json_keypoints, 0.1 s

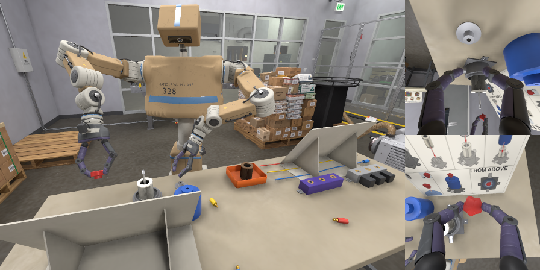R 565 -198 222, 48 21 -85, 24 -97 -10, 29, tips 0 -23 145, 0 23 145. L 348 7 89, 39 -47 -79, 77 64 0, 37, tips 0 28 146, 0 -25 146. Base. Camera 1030 152 540, -93 -5 -37, -5 100 0
{"right": {"points": [507.7, -222.4, 324.6, 559.3, -174.0, 224.6, 570.9, -221.4, 219.7], "thumb": [0.0, -23.0, 145.2], "index": [0.0, 22.7, 145.1]}, "left": {"points": [301.3, 63.8, 184.0, 369.7, 25.0, 89.0, 326.0, -11.0, 89.1], "thumb": [0.0, 27.7, 146.0], "index": [0.0, -25.5, 146.2]}, "base": [0.0, 0.0, 0.000]}

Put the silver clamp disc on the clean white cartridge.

{"right": {"points": [507.7, -222.0, 324.7, 561.0, -180.9, 223.9, 569.1, -213.8, 220.5], "thumb": [0.0, 12.9, 126.3], "index": [0.0, -28.7, 108.4]}, "left": {"points": [280.8, 80.6, 169.1, 350.0, 44.7, 72.9, 303.0, 5.6, 73.1], "thumb": [0.0, 29.4, 146.4], "index": [0.0, -28.8, 146.8]}}
